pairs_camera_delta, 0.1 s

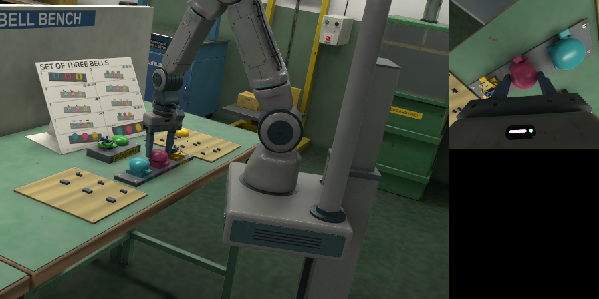R -197 8 1579, -16 93 32, -76 9 -64, 58. Base. Camera 595, 15 -93 -32

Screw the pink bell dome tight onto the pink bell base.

position x=+0 y=+1 z=+0 rotation rx=-4.5 ry=+27.5 rz=+9.5 grip=-6 | base forward=+0 left=+0 turn_left=+0.0
